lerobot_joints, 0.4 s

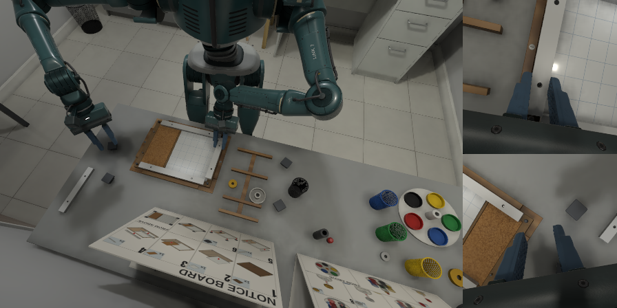R joints 80 84 -97 120 -101 51 2, 417 -328 153, 35 24 -91, 57 -82 0, 34. L joints 73 18 -118 122 -149 81 109, 329 23 49, 45 -8 -89, -19 -98 -1, 21. Torso joints 435. Base. Camera 732 98 775, -45 -3 -89, -9 100 1
{"right_j1.pos": 80.0, "right_j2.pos": 84.0, "right_j3.pos": -97.1, "right_j4.pos": 119.6, "right_j5.pos": -100.7, "right_j6.pos": 50.8, "right_j7.pos": 2.3, "right_grip.pos": 31, "left_j1.pos": 73.1, "left_j2.pos": 17.5, "left_j3.pos": -117.7, "left_j4.pos": 122.2, "left_j5.pos": -148.8, "left_j6.pos": 81.0, "left_j7.pos": 109.0, "left_grip.pos": 19, "t1.pos": 434.9, "forward.pos": 0.0, "left.pos": 0.0, "turn_left.pos": 0.0}

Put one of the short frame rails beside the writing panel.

{"right_j1.pos": 80.0, "right_j2.pos": 84.0, "right_j3.pos": -97.1, "right_j4.pos": 119.6, "right_j5.pos": -100.7, "right_j6.pos": 50.8, "right_j7.pos": 2.3, "right_grip.pos": 31, "left_j1.pos": 72.0, "left_j2.pos": 17.2, "left_j3.pos": -118.8, "left_j4.pos": 120.8, "left_j5.pos": -150.2, "left_j6.pos": 80.0, "left_j7.pos": 109.4, "left_grip.pos": 0, "t1.pos": 434.8, "forward.pos": -0.1, "left.pos": 0.2, "turn_left.pos": 0.0}
